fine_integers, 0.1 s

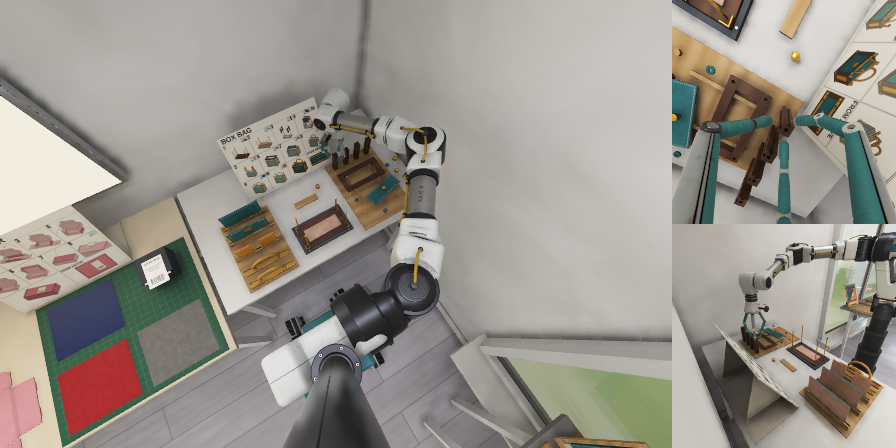R 652 -392 115, 0 0 -100, 100 0 0, 40, tips 0 -26 200, 23 13 199, -22 13 199. Base. Camera 29 -38 1155, 31 -18 -93, -50 -87 0
65152,-39202,11526,22214,22197,52,3956,0,-2638,19964,2256,1308,19925,-2243,1332,19896,0,0,0

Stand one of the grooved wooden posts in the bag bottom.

65108,-39213,10460,22224,22208,53,3964,0,-2656,19921,2282,1332,19932,-2267,1357,19904,-11,8,-1
